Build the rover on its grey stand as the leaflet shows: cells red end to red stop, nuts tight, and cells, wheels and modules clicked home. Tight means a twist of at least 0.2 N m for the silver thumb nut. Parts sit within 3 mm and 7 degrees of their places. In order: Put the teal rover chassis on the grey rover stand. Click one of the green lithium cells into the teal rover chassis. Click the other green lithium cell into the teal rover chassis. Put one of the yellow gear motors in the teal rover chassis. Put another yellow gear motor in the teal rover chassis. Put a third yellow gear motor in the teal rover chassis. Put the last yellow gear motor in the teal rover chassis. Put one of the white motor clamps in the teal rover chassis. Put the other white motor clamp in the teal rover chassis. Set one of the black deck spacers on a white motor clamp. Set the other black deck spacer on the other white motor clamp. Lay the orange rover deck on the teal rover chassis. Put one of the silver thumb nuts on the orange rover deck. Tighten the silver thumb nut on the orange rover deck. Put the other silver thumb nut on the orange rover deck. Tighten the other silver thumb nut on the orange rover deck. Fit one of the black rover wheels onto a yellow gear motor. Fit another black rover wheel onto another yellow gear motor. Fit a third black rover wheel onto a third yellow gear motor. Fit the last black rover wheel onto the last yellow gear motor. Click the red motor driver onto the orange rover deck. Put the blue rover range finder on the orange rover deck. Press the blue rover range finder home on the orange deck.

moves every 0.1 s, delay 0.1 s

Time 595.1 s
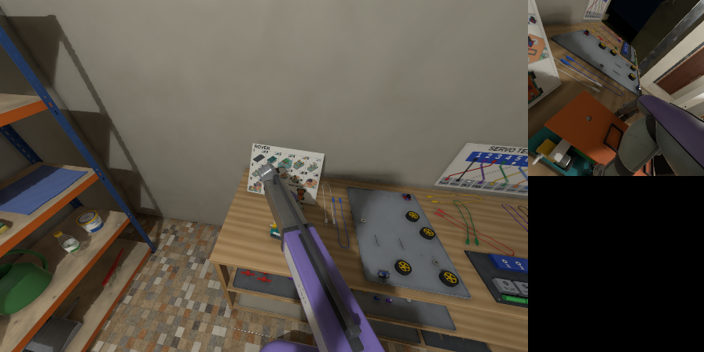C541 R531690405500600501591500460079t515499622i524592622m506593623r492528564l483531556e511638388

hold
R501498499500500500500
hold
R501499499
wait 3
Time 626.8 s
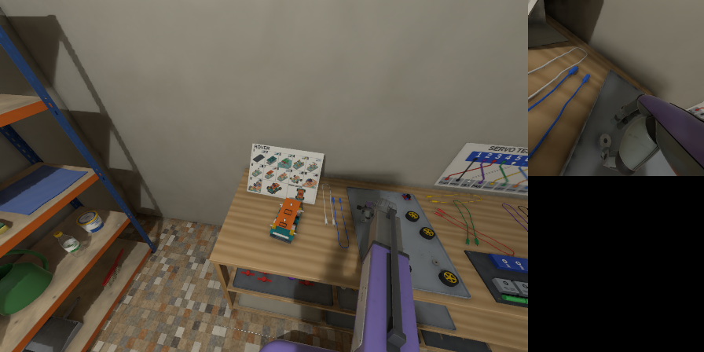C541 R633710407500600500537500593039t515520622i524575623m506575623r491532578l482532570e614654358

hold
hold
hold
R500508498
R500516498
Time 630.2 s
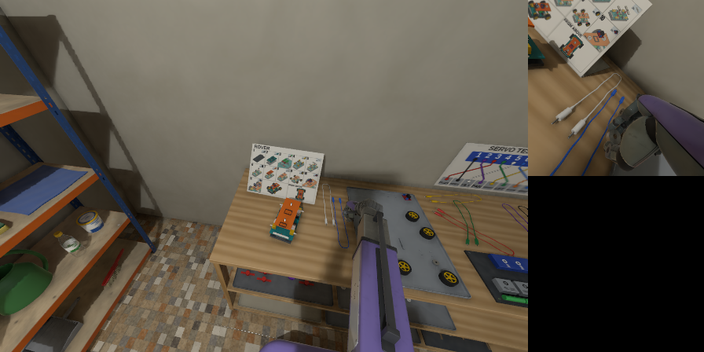C541 R601704402500600501502499600018t515530621i524561623m506564623r492528565l483531557e592648351

R432477490500477501500
R433477490500478501500
R433478491500478501500
R433478491500477501500
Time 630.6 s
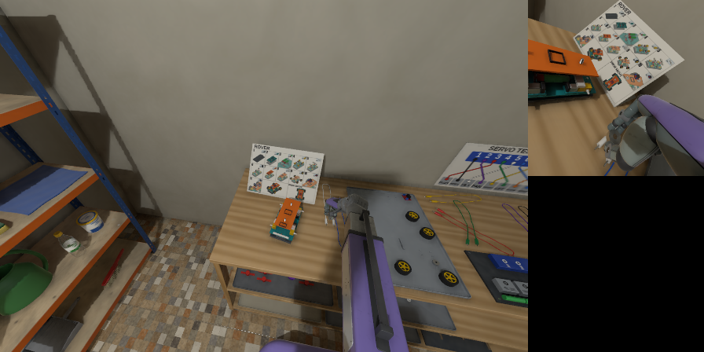C541 R574695399501600501471500596018t515530621i524561623m506564623r492529564l483531557e576640349

R432478491500477502500
R434480490500477502500
R435483491500477502500
R438488491500478501500
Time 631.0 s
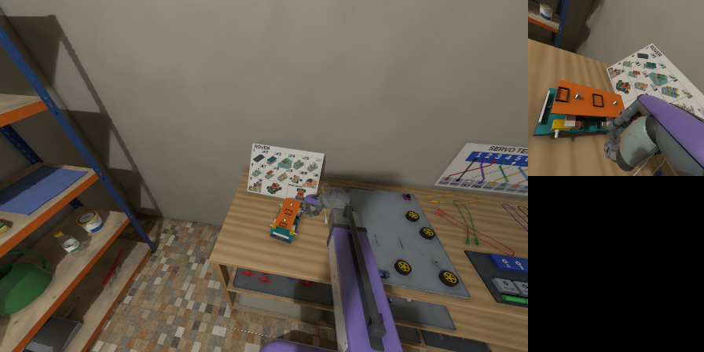C541 R546687395500600501443499582018t515530621i524561623m506564623r492529564l483531557e560634349

R447496493500480501500
R460504494500483501500
R477510497500488502500
R491512499500493502500
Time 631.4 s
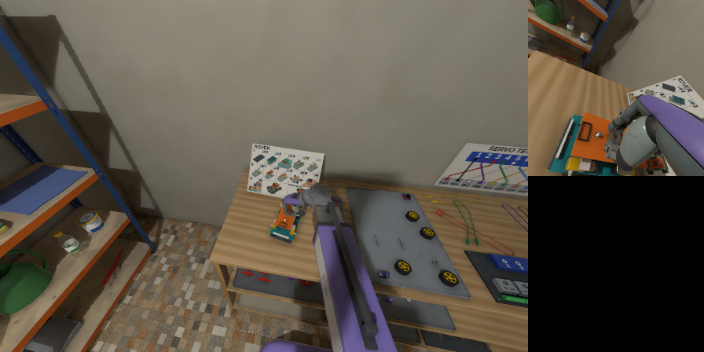C541 R527686393500600501424499564018t515530621i524561623m506564623r492529564l483531557e550635352

R499509499
R501504499t501509498i499498500m500494498l501500500
hold
hold
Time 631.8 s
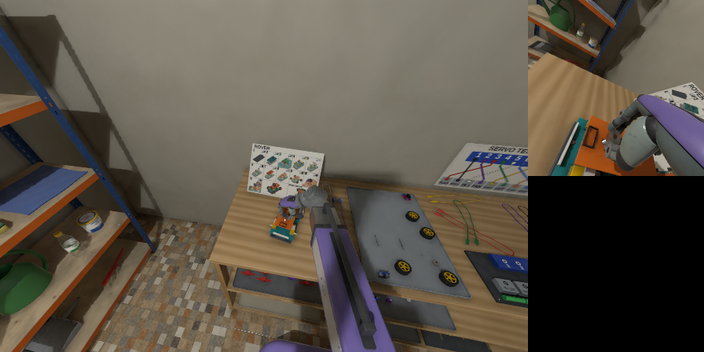C541 R526689392498600501421498561018t515529622i524561623m506564623r492529564l483531556e550637353

hold
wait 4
R501500499500500499500
R501502499
R500504499500500499500
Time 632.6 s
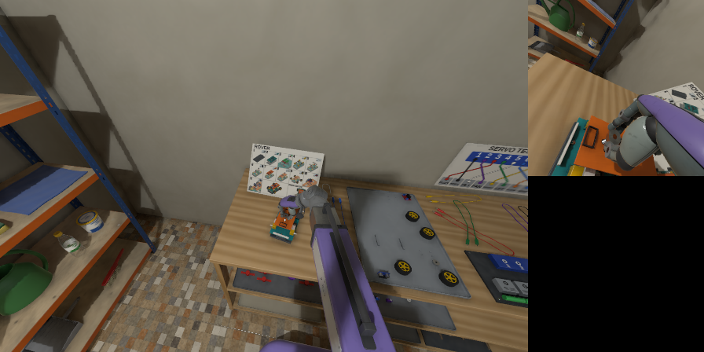C541 R526690392499600501421499561018t515529622i524561623m506564623r492529564l483531556e550637353

R500504499500500499500
R501503500
R501503500
R501504499
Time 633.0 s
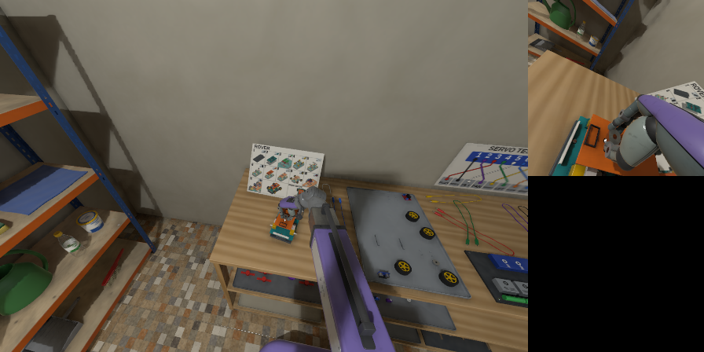C541 R526691393500600501421500561018t515529622i524561623m506564623r492529564l483531556e549638353

R501505499
R501505499
R501504499
R501502499
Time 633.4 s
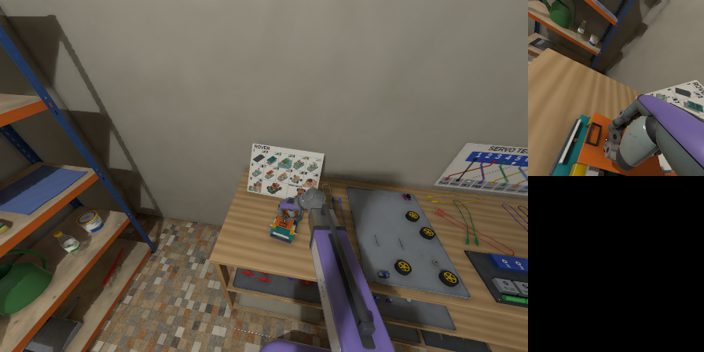C541 R526694393500600501421500561018t515529622i524561623m506564623r492529564l483531556e549640353

R501501499
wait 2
Rt500505499i500498500m500496499r500500499
Rt500501500i500499500m500499500r500500499
Rt500499500i500501500m500501500r499500500
Rr499500500
Rt500499499i500501500m500501499r500500499
Rt500499500i500501500m500501500r500500499
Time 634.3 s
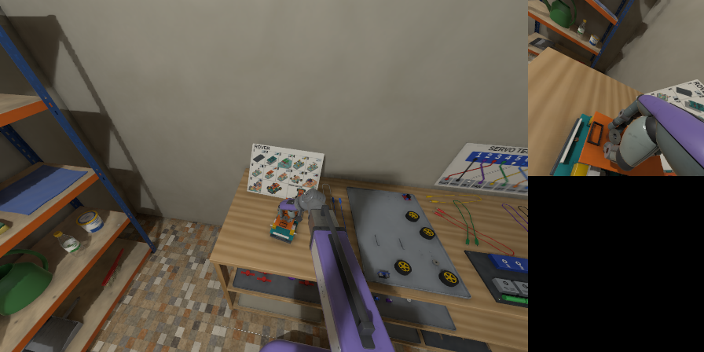C541 R526694392500600501421500561022t515528622i524563623m507566623r492529564l483531556e549641353

Rt500496500i499505500m500505500
Rt500495500i500512500m500505500r500500503l500499505
Rt500497500i500508500r499501509l499500509
Ri500503499l500500508
Ri500499499r500501505l500502508
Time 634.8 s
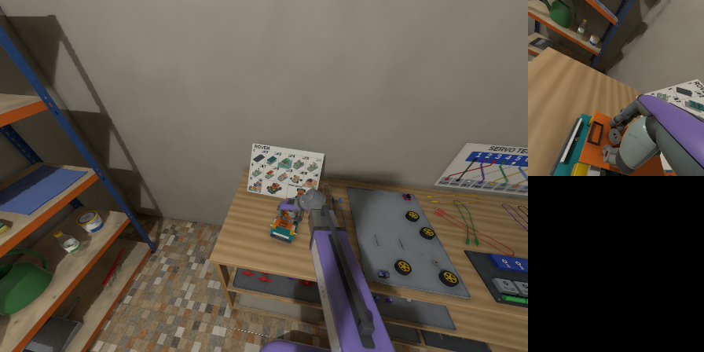C541 R526694392500600501421500561033t515524622i524573624m507571623r492529571l482530562e549641353

Rr500501503
Rr500501503l500502505
Rr499501503l500501502
Rl500501502
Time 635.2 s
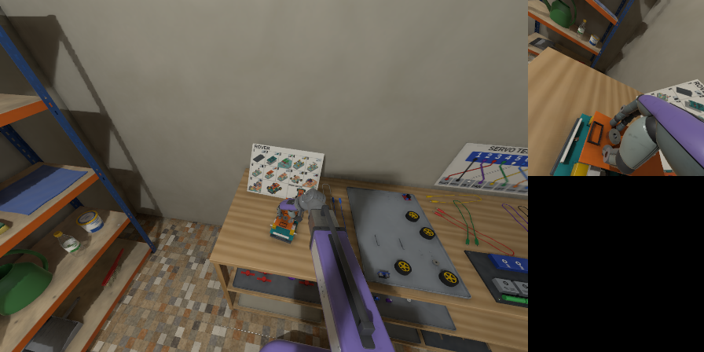C541 R526694392500600501421500561033t515524622i524572623m507571623r491531578l482532569e549641353

Rl500500502
R501498500500497500500
R502497501500490500500
R502497501499479500500
R502497500499466500500
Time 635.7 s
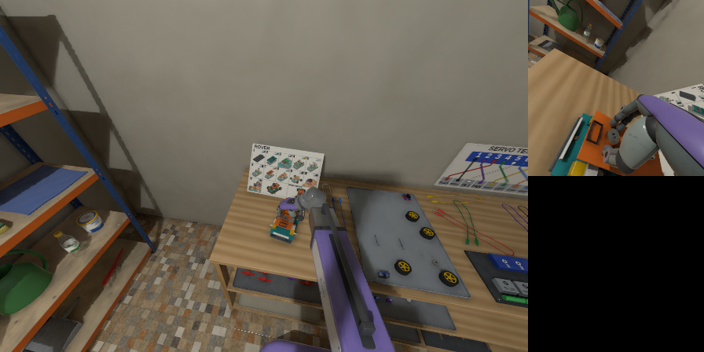C541 R526694393500600500413500549033t515524622i524572623m507571623r491531578l482532570e551640357

R501498500500456500500
R501498500500450501500
R501499500499449500500
R500499500499450500500
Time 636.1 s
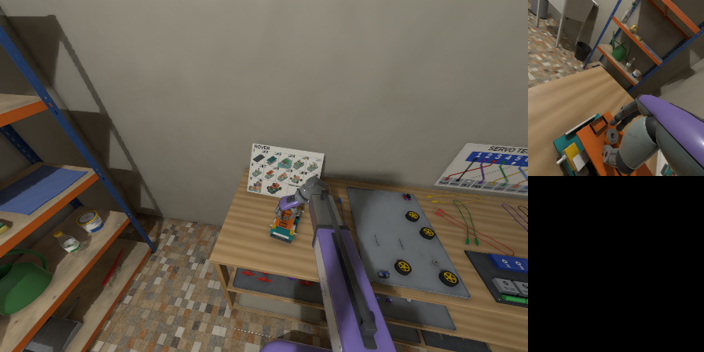C541 R526693393500600501401500486033t515524622i524572623m507571623r491531578l482532570e552640375

R499500500499450500500
R500500500499450500500
R500500500499458500500t500503500i500498500m500497500
R500500500499475500500t500505500i500496500m500495500
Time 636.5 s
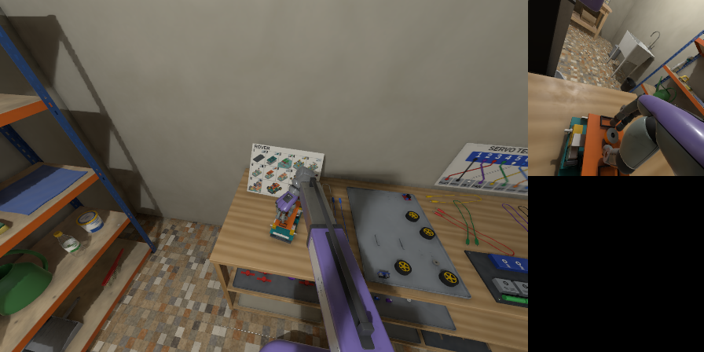C541 R526694393500600501430500428032t515524622i524571623m507571623r491531578l482532570e544641390

Ri500496500m500495500
R501500498500499499500t500504500i500496500m500495500
R501499498500502500500t500504500i500496500m500496500
R501499499500502500500t500504500i500496500m500499500
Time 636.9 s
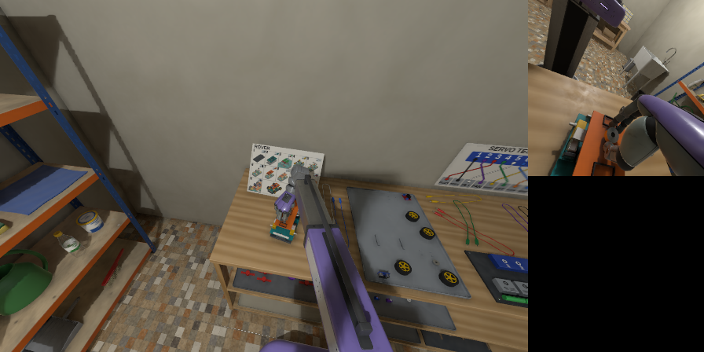C541 R526694393500600500436500423022t515529622i524566623m507565623r491531578l482532570e542641391

R501499499500511500500t500503499i500499500m500498499
R501500499500531500500t501507497i499498499m500496498r501499496l501500498
R501500499500548500500t501508497i499497499m499495498l502499496
R501499498500556500500i499496499r500499496
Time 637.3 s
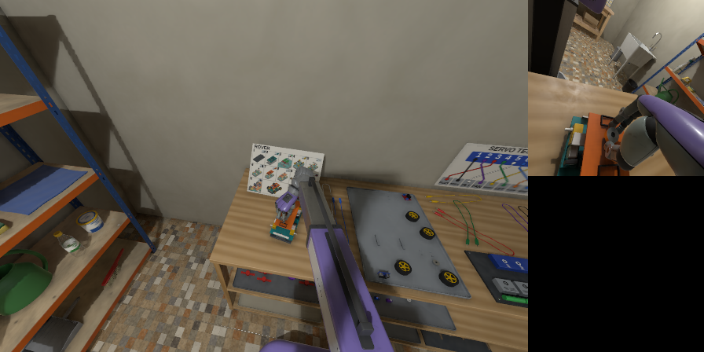C541 R526694393501600500412500452020t514530621i524566623m506564622r492531576l482532568e548641385

R501498498501557501500t502509498i499495499r500499496l502499496
R501498498501558501500t503510497m500495498r500499496l501499496
R501498498501557501500r500499496l501499496
R501499498501557500500t503511497i499494499r500499496l501499496
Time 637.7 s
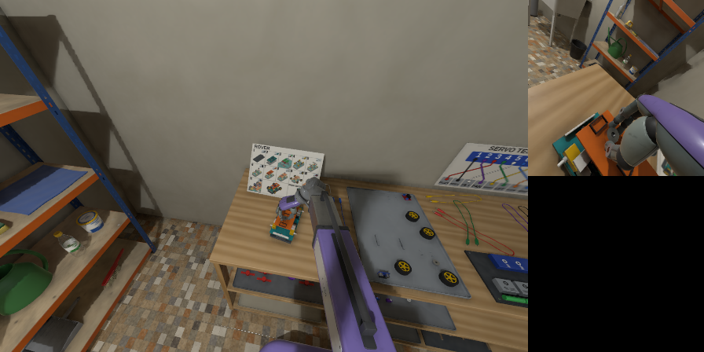C541 R526694393500600499404500529019t515531621i523565623m506564622r492529572l483530563e553641364

R500499497501558500500t502511497r500499496l501500497
R500499497501557500500r500499496
R500499498501556500500r500499496l500501498
R500498499502554499500
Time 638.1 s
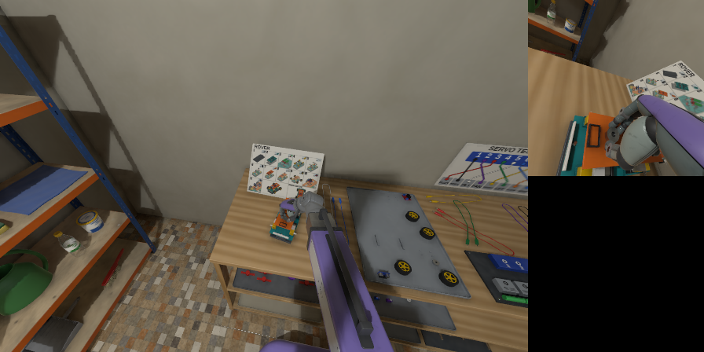C541 R526694393500600498454501589018t514531621i524566623m506564622r492528568l484530559e543640346

R499498499502553499500m500494498r500500496l500501499
R499499499501553499500
R499499499501552499500
R499499500501554499500
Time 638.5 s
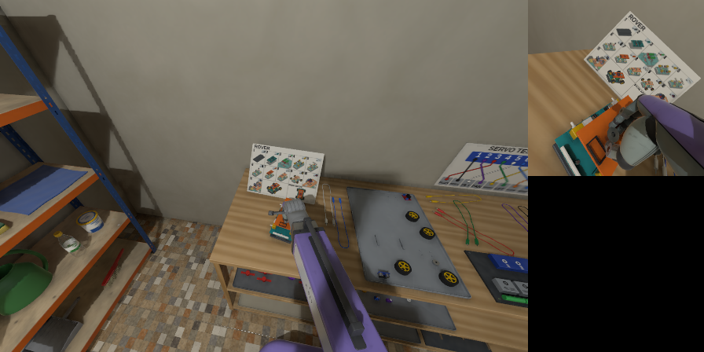C541 R526694393499600499525501597018t514531621i524565623m506564622r492528566l483531557e528640341

R499499500501556499500
R500499500500557499500
R500499500500557499500
R500499501499557499500
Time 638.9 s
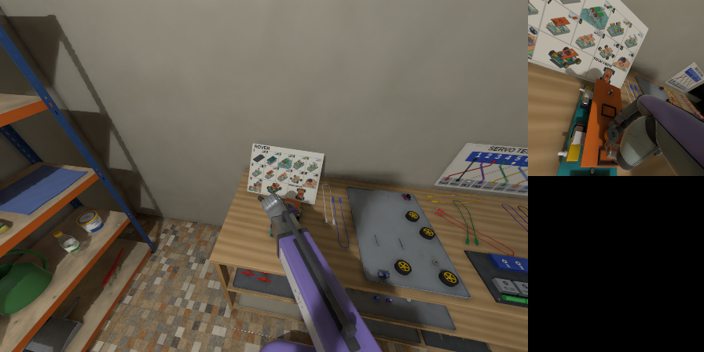C541 R526694393498600501586501551018t514531622i523565623m506563622r492528565l483531557e512640351

R500499501499558499500
R501499501499558499500
R501499500499555499500
R501499500499544499500
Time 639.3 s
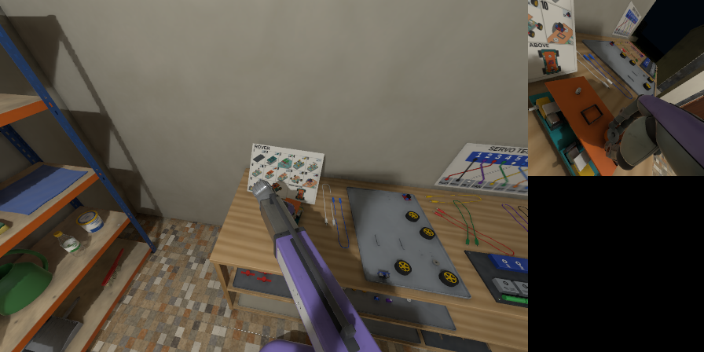C541 R526694393499600501597501475019t514531622i523565623m506563622r492528565l483531557e506641372

R501498500499530500500
R501498500499515500500
R501499500499506500500
Rt504509497i499495499m500496499r500501497l501500500
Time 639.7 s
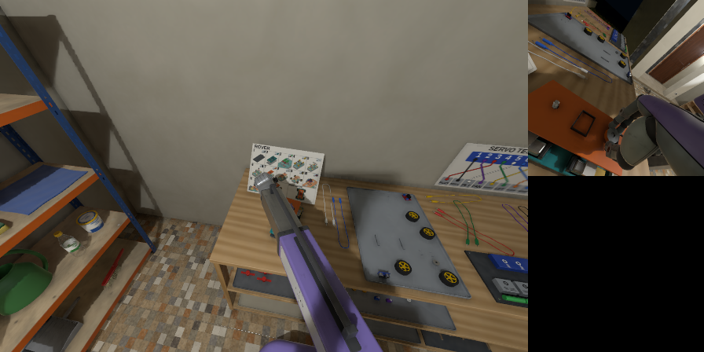C541 R526694393500600501586500449019t514531622i523565623m506564622r492528565l483531557e507641379

Rt504508498m500497499
Rt503507498i499496499
R501498500500499500500t501504499i500498500m500498500r500500499l500500501
R501497500500497500500t499500500i500499500m500499500r500500501
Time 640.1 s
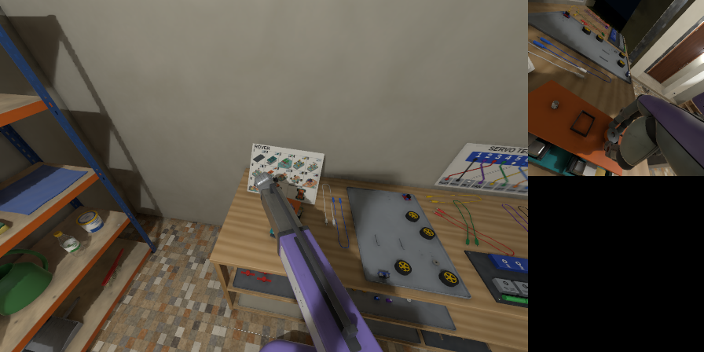C541 R526694393500600500586500449019t515530622i523566623m506564623r492529564l483531556e507641380

R501497499500485500500i500500499m500501500
R501497499500464500500t500499500i500501500
R501497498500448500500
R501498498501443500500t500499499i500502500m500501499
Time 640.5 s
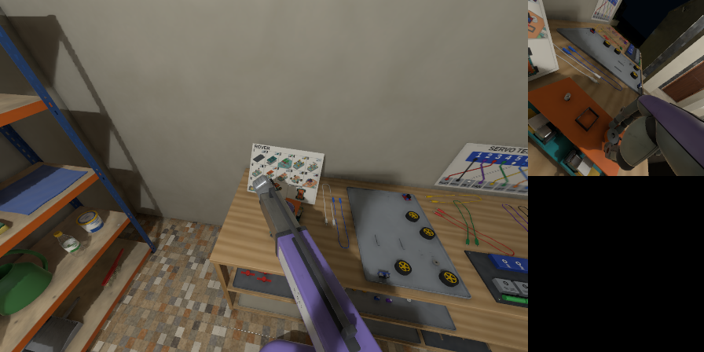C541 R526693393500600500599500489023t514529622i524567623m506566623r493529566l483531557e506640369

R501499498501441500500t500496500i500504500m500505500
R501499498501441500500t500496500m500505500r499500503l499501504
R501499498501441500500l499500508
R501499498501441500500r499502509l500499508
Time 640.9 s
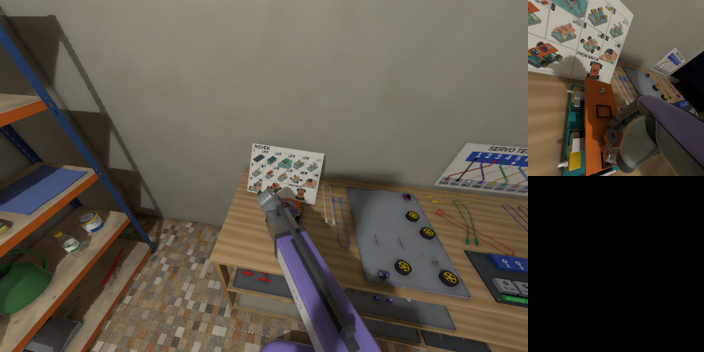C541 R526693393500600499575501566031t514525622i524571623m506571623r492529568l482531561e515640348

R501499498501443501500t501499500l500501508
R502499499501444501500r500502506l500502504
R502498499501445501500r500501503l500502504
R502498499501446501500
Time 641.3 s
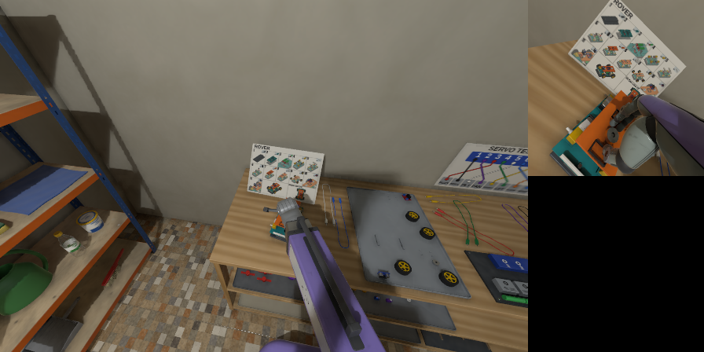C541 R526694393501600498507502600032t515524622i524571623m506571623r492531577l482532568e531639341

R502498500501446502500r500500501l500500503
R502499501501445502500l500500501
R501499501501443502500l500500501
R501498501500442502500
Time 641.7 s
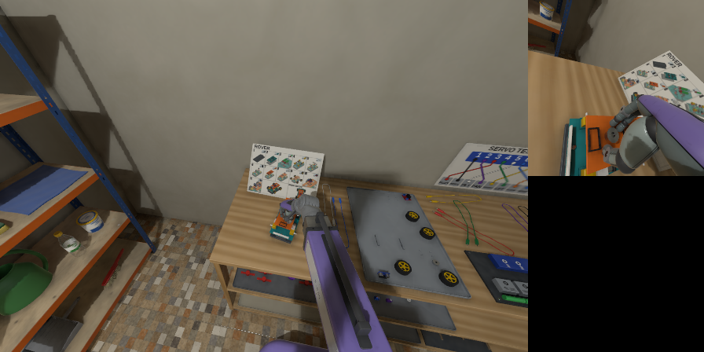C541 R526694393502600500436501577032t515524622i524571623m506571623r492531578l482532570e546640349

R501498500500441502500
R501499500499440502500
R501499500499441501500
R500499501499442501500
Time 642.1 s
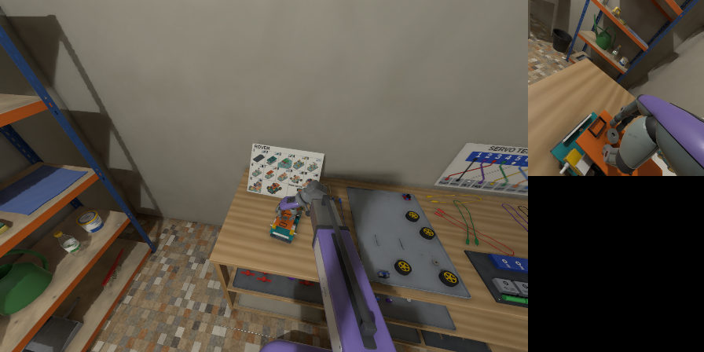C541 R526693393501600501400501505032t515524622i524571623m506571623r492531578l482532570e553640370

R500499500499441500500
R500499500498441500500
R500499500498446500500t500502500i500497500m500498500
R500500500498464500500t500505500i500494500m500495500
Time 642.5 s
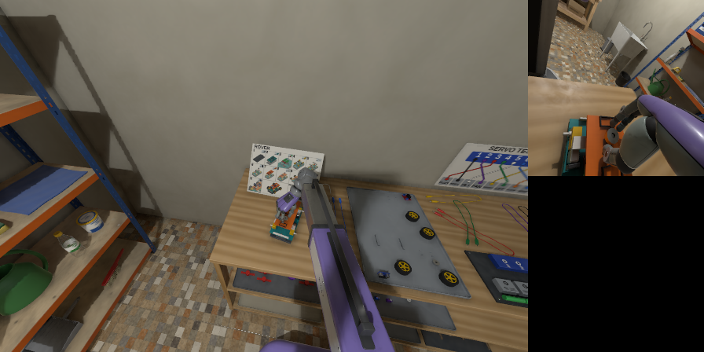C541 R526694393500600501426501432031t515525622i524570623m506570623r492531578l482532570e545640389

R500500499499483500500i500494500
R500500498499497500500t500504500i500495500m500495500
R501499499499502500500t500504500i500498500m500496500
Rt500501500i500497500m500499500
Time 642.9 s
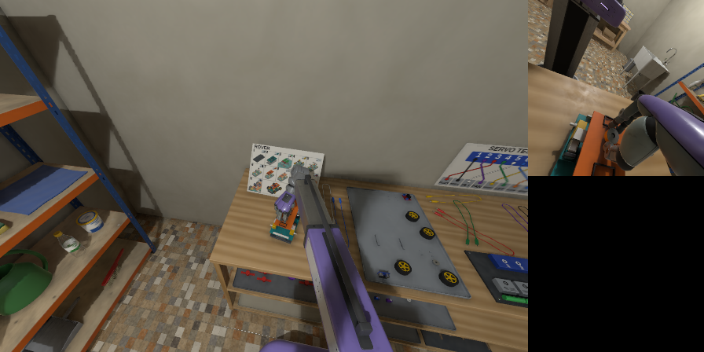C541 R526694393500600500436500423021t515529622i524565623m506565623r492531578l482532570e542641392

R501499499500506500500t500505498i499495499m500498499r500500498l501500500
R501499499500524500500t501509497i499493499m500495498r500499496l501499496
R501499499500544500500l502499496
R501499499501555500500t502507498m500496498r500499496l502499496
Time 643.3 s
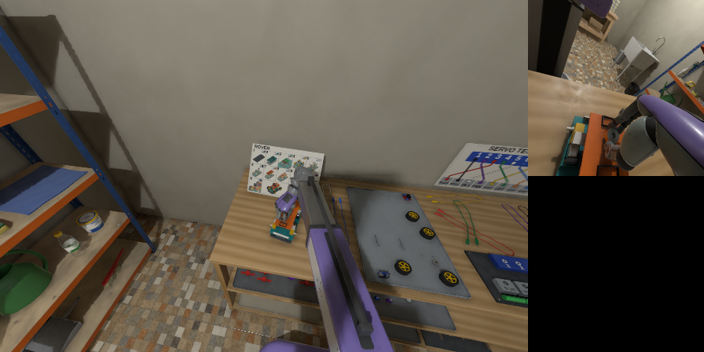C541 R526694393500600500415500447019t515530621i524564623m506565623r492530575l482531567e548641386

R501499498501557500500t502508498m500496498r500499496l502500496
R502499498501558501500t502510497i499493499m500496498r500499496l501499496
R502499499501558501500t502511497r500499496l501499496
R501499498501558500500r500499496l500499496
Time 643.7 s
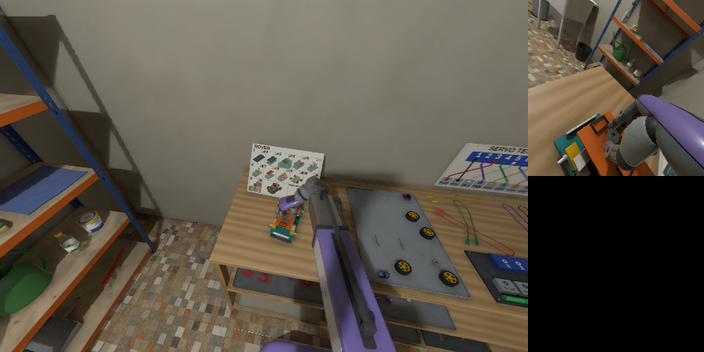C541 R526694393500600499403500523019t515530621i524563623m506564622r492529571l484530562e553641366

R501499498501558500500m500495499r500499496
R501499498501557500500r500499496
R501499498501556500500r500500496l500501499
R500499498501555500500
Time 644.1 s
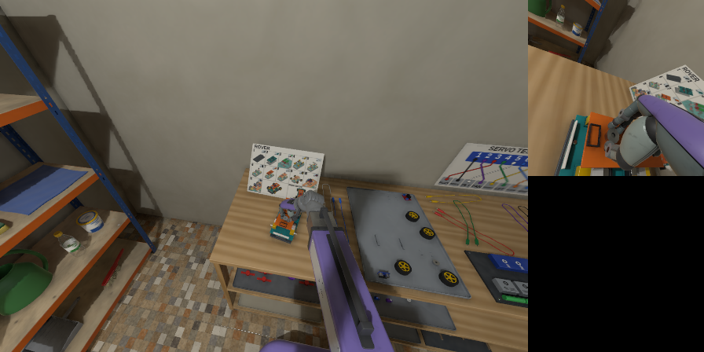C541 R526694393500600498449501586019t515530622i524564623m507565623r492528567l483530558e544640347

R500499498502553499500m499495498r500500497l500501499
R500499498501552499500
R500499499501552499500r500500497
R500499499501554499500
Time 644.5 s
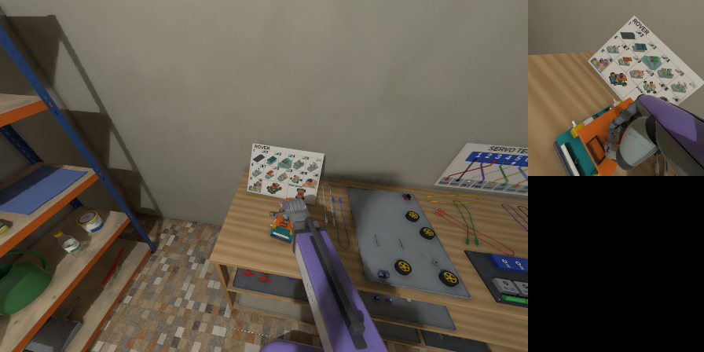C541 R526694393499600499520501598019t515530622i524564623m506564623r492528565l483531557e529640341

R500499499501555499500
R500499500500557499500
R500498500500558499500
R500498500499557498500
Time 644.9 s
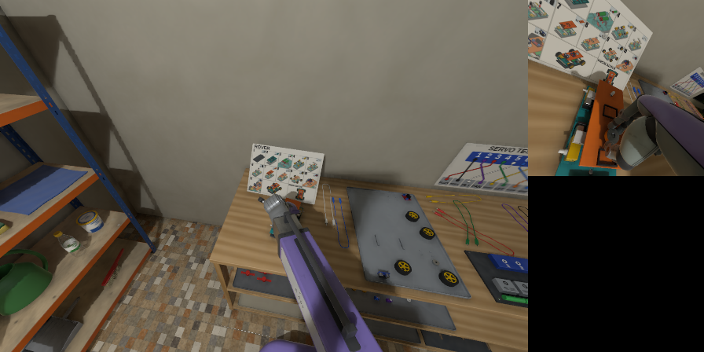C541 R526694393498600501583501555019t515530622i524563623m506564622r492528564l483531557e513640350

R500499500499557499500
R500499500499558499500
R500499500499558499500
R501498500499548499500
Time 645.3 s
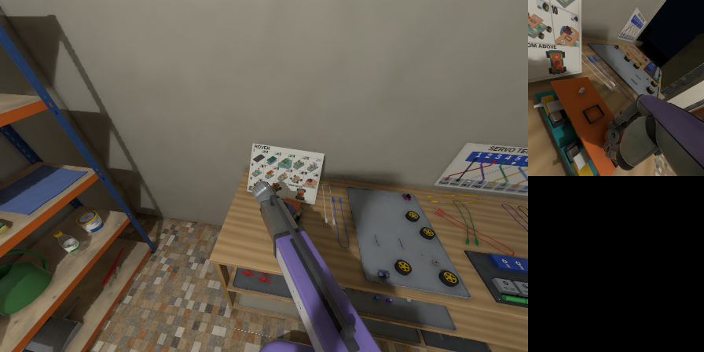C541 R526694393500600501598501479019t515530622i524563623m506564622r492528564l483531557e506641370

R501498500499533500500
R501498500499519500500
Rt504511496
R501498499499502500500
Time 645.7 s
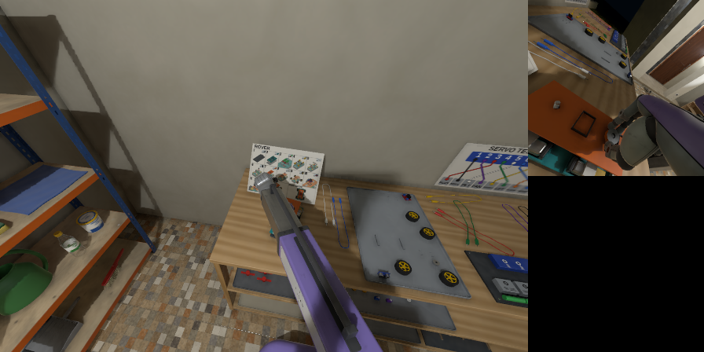C541 R526694393500600501586500450019t515530622i524563623m506564622r492528564l483531557e507641379

hold
hold
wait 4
R500497499500499500500t501507498i499496499m500498499
R500496499500494500500t500502500i500499500m500499500r500500499
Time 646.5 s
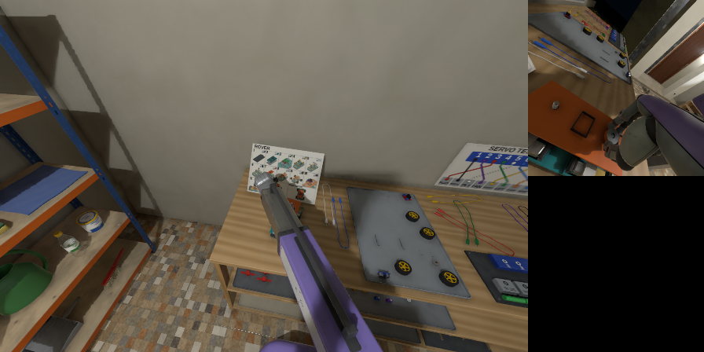C541 R526694393500600500587500450019t516530622i524563623m506564622r492528564l483531557e507641379

R500496499500475500500t500499500i500501500m500501500r500501500
R500497498500455501500r499500500
R500498497501443500500t500499500i500501500m500501500r500500499
R500498498501441500500t500499500i500501500m500501500r500500499
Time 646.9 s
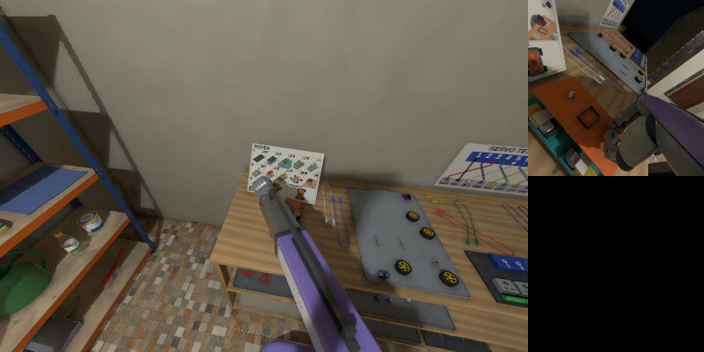C541 R526693393500600500600500500022t516528622i525565623m506565623r492529565l483531557e506640366

R500498498501441500500t500496500i500503500m500504500
R501499498501441500500t500496500i500510500m500505500r500500503l500500505
R501500498501441500500i499507499r499501506
R501500498501441500500t499499500i499502499l500499508
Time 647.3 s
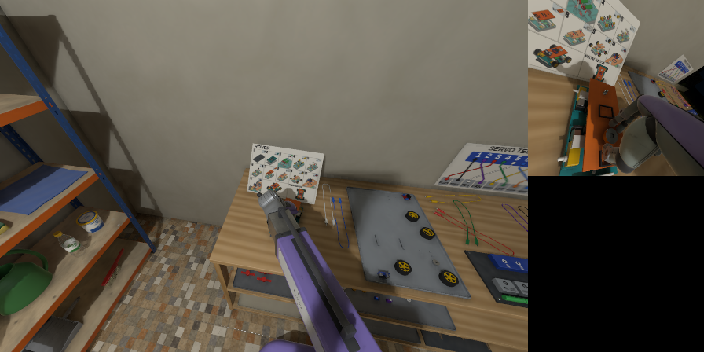C541 R526693393500600499569501573032t516525622i524573624m506570623r492529568l482531560e516639347

R502499498501443501500l500501508
R502498499501445501500r500501503l500501505
R502498500502446501500r500501503l500502504
R502498500502447501500r500501503
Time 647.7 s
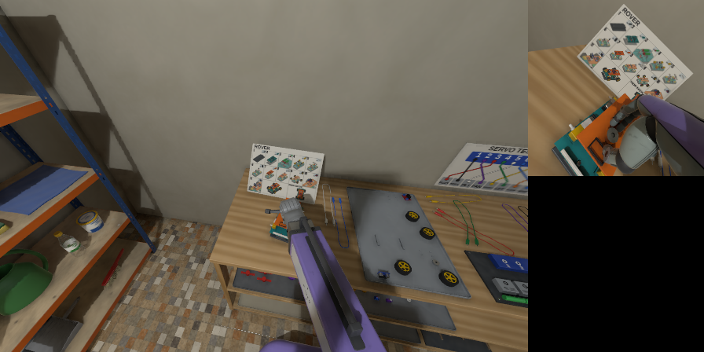C541 R526693393501600499498501600032t515524622i524572623m506571623r492530574l482531567e533639341

R502499500501445502500r500501503l500501502
R502499500500443502500r500501503l500501502
R502498501500442502500
R501498501500441502500l501500502
